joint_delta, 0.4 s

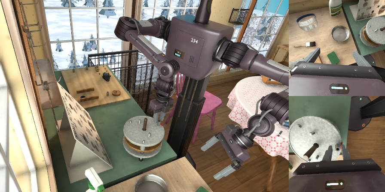R joints 100 0 -108 99 -70 6 112, 373 69 167, 0 0 -100, -97 24 0, 30. L joints 123 93 -122 106 -59 13 67, 492 394 258, 44 -36 -83, -64 -77 0, 110. Torso joints 860. Base. Camera 1032 481 836, -64 -51 -57, -67 73 11

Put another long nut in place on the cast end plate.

R559612463633535505458500 L501500501501499500501500 B500500500
